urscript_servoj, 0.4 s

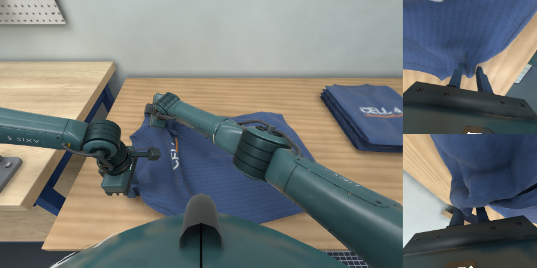R joints 63 -19 -73 28 -137 34 -36, 641 185 832, 58 44 -69, -80 15 -58, 24. L joints 97 48 -124 124 -104 63 -11, 342 190 832, 0 0 -100, -100 -1 0, 30. Torso joints 389. Base. Head 0 48. Camera 108 0 1316, 67 0 -74, 0 -100 0
servoj([1.1044, -0.3385, -1.2694, 0.4880, -2.3941, 0.5938, -0.6264]) # right
rq_move(200) # right
servoj([1.6849, 0.8366, -2.1695, 2.1725, -1.8130, 1.1021, -0.1956]) # left
rq_move(186) # left
set_torso([0.389])
set_base([0.000, 0.000, 0.0000])
set_head([-0.0009, 0.8390])

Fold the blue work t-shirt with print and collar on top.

servoj([1.1055, -0.2779, -1.2818, 0.6220, -2.4342, 0.6565, -0.5515]) # right
rq_move(181) # right
servoj([1.7069, 0.8448, -2.1571, 2.1838, -1.7867, 1.1203, -0.2044]) # left
rq_move(172) # left
set_base([0.000, 0.000, -0.0001])
